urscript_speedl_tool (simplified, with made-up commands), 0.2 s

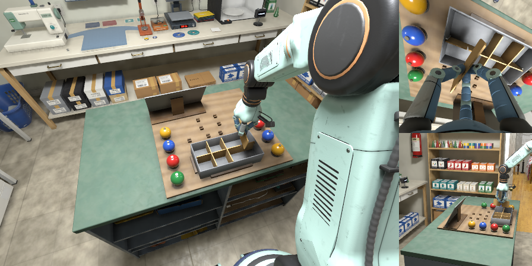R 164 538 470, -1 100 4, -99 -1 -16, 1, tips 0 -9 146, 7 6 145, -6 5 145. Base. Camera 1536, 0 76 65, 100 0 0

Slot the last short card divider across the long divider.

speedl(in_tool([0.074, -0.002, 0.021, -0.01, -0.01, -0.56]), a=5)
rq_move(254)
set_thumb([0.000, 0.000, 0.000])
set_index([0.000, 0.000, 0.000])
set_middle([0.000, 0.000, 0.000])
set_base([0.000, 0.000, 0.00])
